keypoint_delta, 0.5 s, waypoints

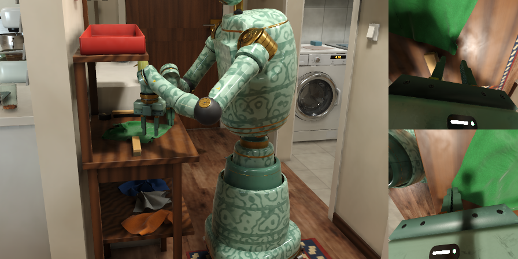R -101 527 1689, 0 100 -1, -93 0 -36, 2. L -164 494 1458, -1 100 0, 99 1 -16, 35. Base. Camera 1324, 0 31 95, 100 0 0

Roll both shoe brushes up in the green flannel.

R500500500496500498505500501 L508519523495501497505501501 B500500500
